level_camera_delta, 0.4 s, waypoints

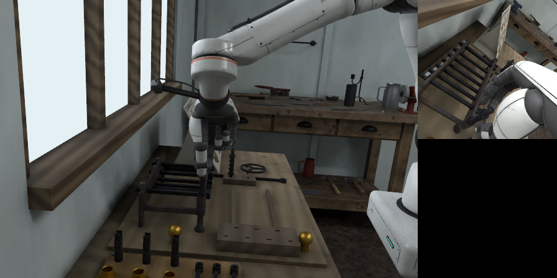R 1 296 860, 0 100 1, 6 -1 100, 33, tips 21 39 176, 34 94 178, 9 93 178, -14 57 91, -31 56 81. Base. Camera 481, 1 26 97, 100 -5 0

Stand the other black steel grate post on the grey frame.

R500490500t500501500i500500500m501500500r500500503l501500504 B500500500
